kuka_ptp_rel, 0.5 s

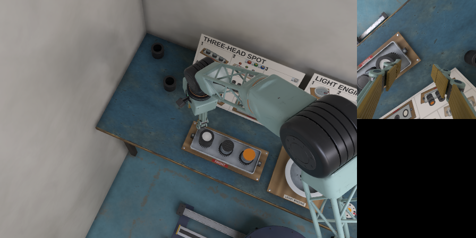R joints 32 37 102 0 42 103, 681 -408 144, 0 1 -100, 70 -72 -1, 80. Torso joints 89. Base. Camera 571 40 1412, 12 -30 -95, -92 -40 1

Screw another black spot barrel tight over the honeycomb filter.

PTP_REL {A1 0.49, A2 8.06, A3 -15.10, A4 -0.16, A5 7.39, A6 -41.96}
